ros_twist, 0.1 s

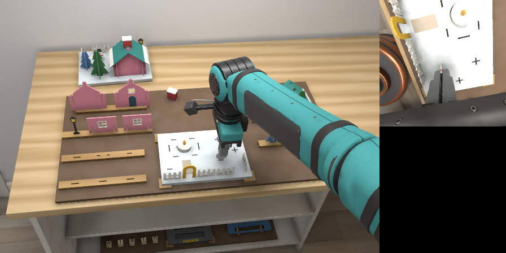R 551 313 64, 0 0 -100, 95 31 0, 2. Camera -108 299 841, 67 10 -73, 18 -98 3

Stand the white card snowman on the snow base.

twist: {linear: {x: 0.002, y: 0.003, z: -0.026}, angular: {x: 0.00, y: 0.00, z: 0.00}}
gripper: {position: 0.000}
